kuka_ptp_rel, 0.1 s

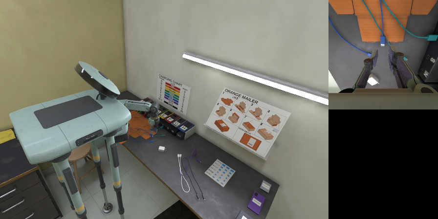R joints -71 91 82 130 -96 -95 31, 590 38 834, 0 0 -100, 100 0 0, 28. Torso joints 614. Base. Camera -204 -777 1808, 63 56 -55, 70 -71 8

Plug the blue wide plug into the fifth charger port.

PTP_REL {A1 -1.19, A2 -0.63, A3 0.86, A4 0.00, A5 1.05, A6 0.25, A7 1.29}
GRIP(24.6)
